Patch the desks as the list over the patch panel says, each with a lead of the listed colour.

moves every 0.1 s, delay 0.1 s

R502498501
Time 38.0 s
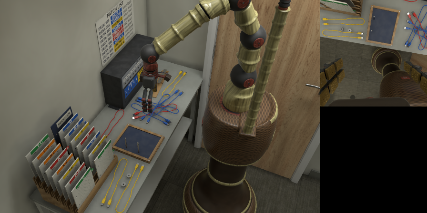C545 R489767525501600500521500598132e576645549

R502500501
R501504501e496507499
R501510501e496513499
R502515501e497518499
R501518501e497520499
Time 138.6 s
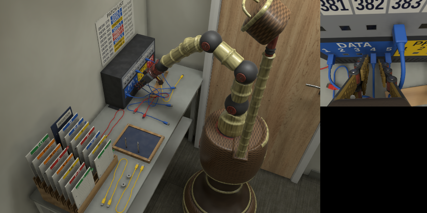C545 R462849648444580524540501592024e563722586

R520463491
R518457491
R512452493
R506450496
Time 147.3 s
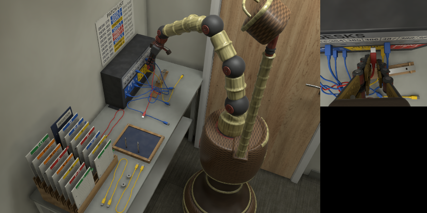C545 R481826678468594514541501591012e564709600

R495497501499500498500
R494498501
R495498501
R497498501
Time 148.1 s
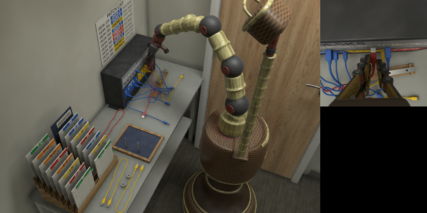C545 R479826679470595512541501591012e561710602

hold
R499499501501501500500
hold
hold
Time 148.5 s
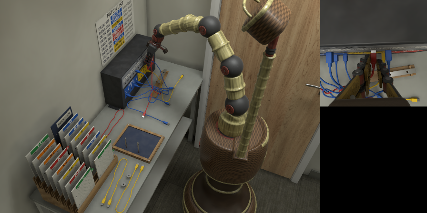C545 R477826679470595513542501591012e561711602

R499499501
R497498502
R495498503
R493497504
R491497505
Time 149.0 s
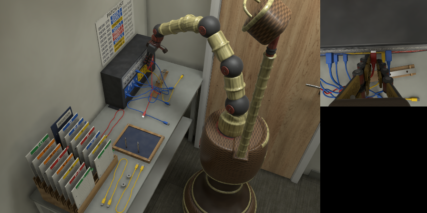C545 R477826680471595513542501591012e560711602

R490497505
R492497505
hold
R495497503
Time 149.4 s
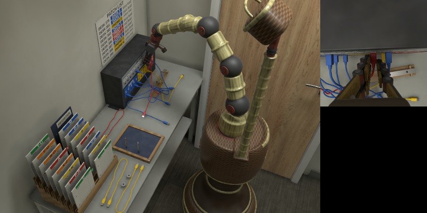C545 R476826680472595512541501591012e559713604

R497498502
R498498501
R499498501
hold
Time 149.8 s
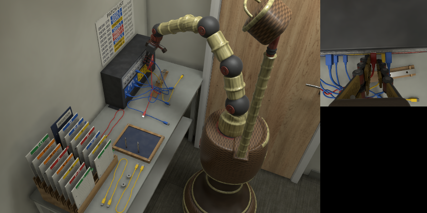C545 R476826680471595512541501591012e559712603

hold
R498498501501501501511
hold
hold
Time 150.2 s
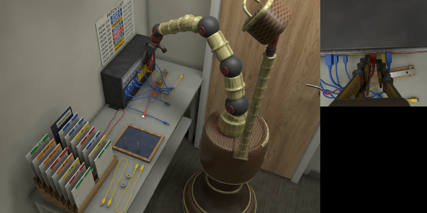C545 R476826680471595513542501591012e559712603

hold
hold
hold
R503495498
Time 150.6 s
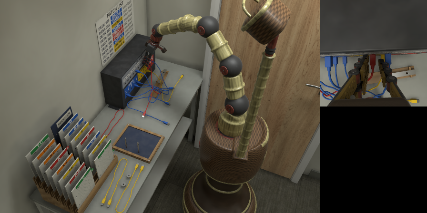C545 R475826681471595513542500591023e560712603

R506489496
R513480492500499500500
R520471488500498500500
R520469481500494500500
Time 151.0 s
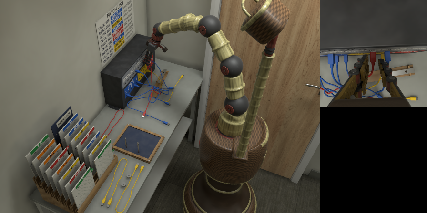C545 R477823680471595513542500591024e563709600

R515473472500486499500
R506481462500475498500
R498491453499466498500
R492498447499460498500
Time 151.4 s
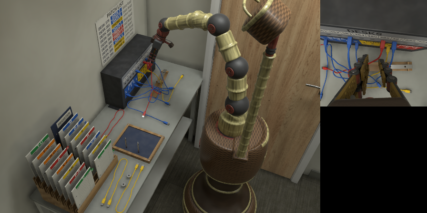C545 R484811668469595507521499598024e570702592

R491501445500457497500
R490501444500456497500
R490501443500457498500
R490502443500457498500
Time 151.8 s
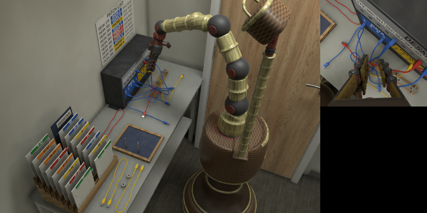C545 R480811645474596489460499592024e569701587

R490503444501458498500
R491510450501462499500
R493521459500469500500
R495535470500478500500
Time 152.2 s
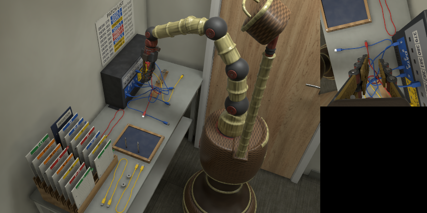C545 R476813622486597479415499553024e565702582

R497546481500486500500
R499550488499491500500
R500547491500493500500
R500538493500495500500
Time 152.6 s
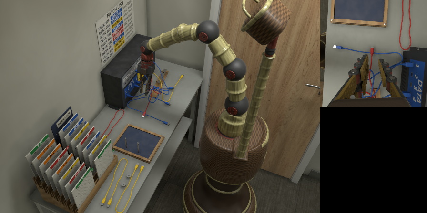C545 R474832613492597476405500530024e556708584

R500525495500497501500
R500512497500498501500
hold
hold
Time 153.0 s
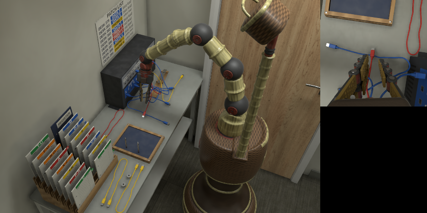C545 R474845610494597475403500524024e550712586

R501498500
hold
R501502498504502500500
R501508495509504499500
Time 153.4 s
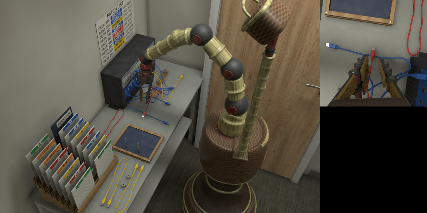C545 R474845610494597476403500524024e550712586

R502516492515506497500
R502525490521509496500
R501530489521509496500
R500530492515506497500
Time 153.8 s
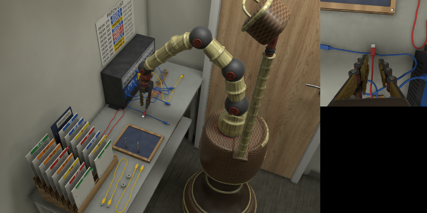C545 R475854607497600501406497534024e548712580

R500527498509504498500
R501522502
R501514503
R502507502
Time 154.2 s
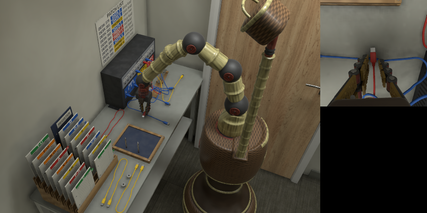C545 R474866606501599512408496538024e541718576

R502504500
hold
R501499500
hold
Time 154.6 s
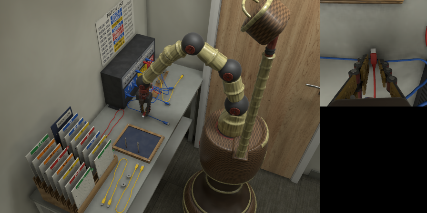C545 R474868606500599512408496538024e540719577

hold
hold
R501498501
R501498502500499500500
hold
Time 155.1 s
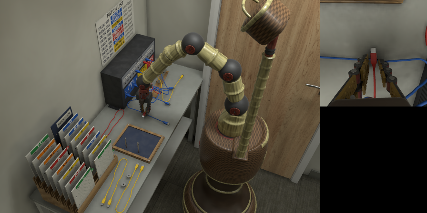C545 R474868607500599512408496538024e540719577

R501498501500499500500
R501498501
hold
Re492496502
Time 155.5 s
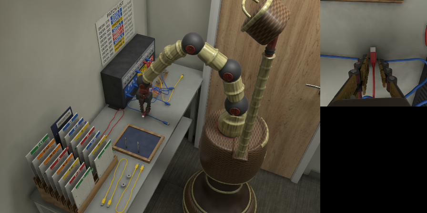C545 R474868607500599512407496537024e540719577

Re492496502
hold
hold
hold
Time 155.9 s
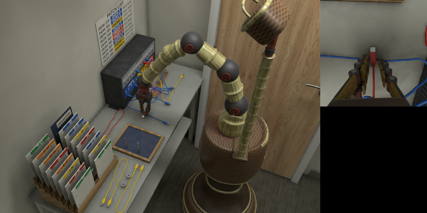C545 R474868607500599512407496537024e539718578

hold
R502498501
hold
hold
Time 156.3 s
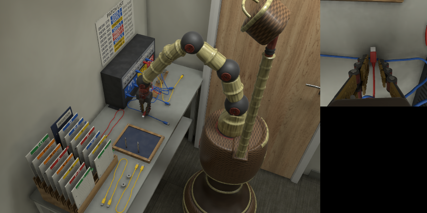C545 R475867607500599512407496537024e539718578

hold
R501499500500500501476
hold
R501498500
hold
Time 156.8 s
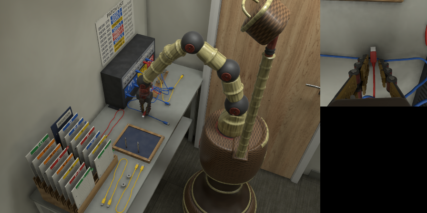C545 R475868607500599512407495537021e539718578

hold
hold
hold
hold
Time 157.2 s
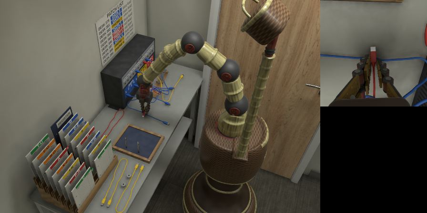C545 R475867607500599512407495537013e539718578

hold
hold
hold
hold
R501492500
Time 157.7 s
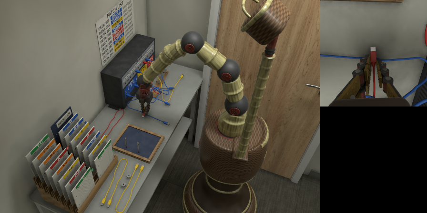C545 R475867607500599512407495537012e539718578

R501483500
R502469500
R502458500
R501449501
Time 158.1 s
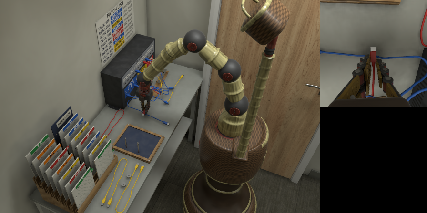C545 R475861607499599512407495537012e543714576

R503449502500501499500
R510459505500506499500
R518474510499511499500
R529493516498518500500
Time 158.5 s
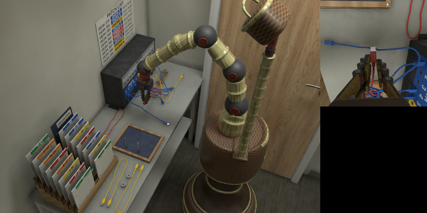C545 R476841608500599513409495540012e554705573

R538507521498524500500
R541511526497526501500
R539508531498526501500
R535501538498525501500
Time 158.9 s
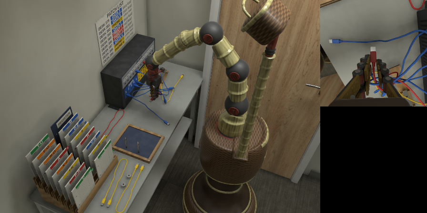C545 R491842617502600508427496568012e561703577

R531494543499524500500
R529489546499523500500
R527489548499522501500
R524489549499522501500
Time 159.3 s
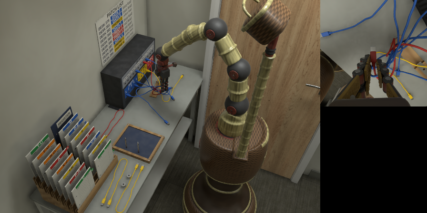C545 R505841635503600504456498590012e566703584

R521489550500523501500
R516491552500523501500
R512493553500522501500
R509494554501522502500
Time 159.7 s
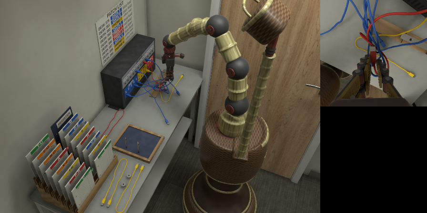C545 R513837658502600500489500599012e569705594

R507494554501522502500
R504495552501521505500
R498496551503518508500
R490497547506514513500
